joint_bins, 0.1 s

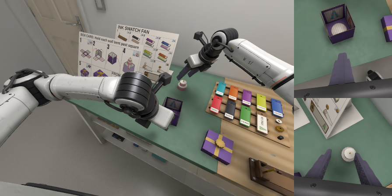R joints 79 21 -69 61 -108 71 4, 692 -103 113, 38 27 -88, 55 -84 -2, 62. L joints 75 26 -78 127 -120 92 71, 390 7 101, 34 -22 -91, -44 -89 5, 0. Torso joints 372. Base. Camera 149 13 491, 67 11 -73, 17 -99 0

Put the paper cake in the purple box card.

129 122 128 114 127 127 127 124 128 128 128 128 128 128 128 0 128 128 128 128
